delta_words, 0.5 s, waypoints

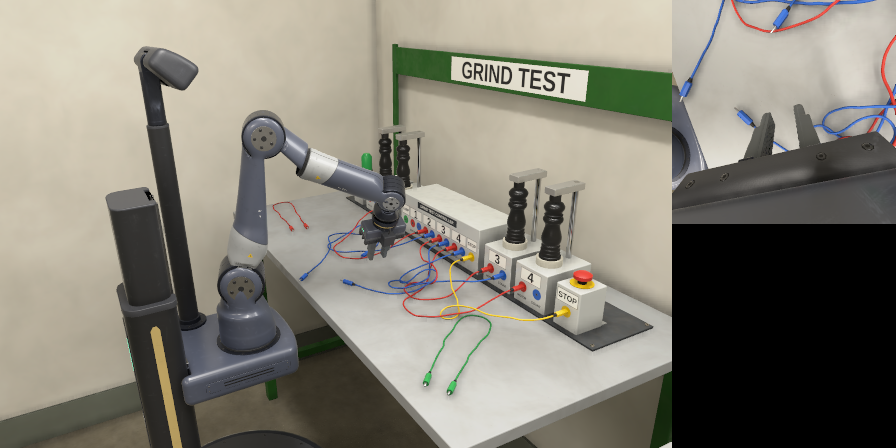R 80 647 1405, -14 90 41, 94 0 34, 28. Base. Camera 1581, -2 37 93, 100 5 0

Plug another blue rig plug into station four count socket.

R left 77 down 30 near 13 ccw 32 tipleft 1 B500500500
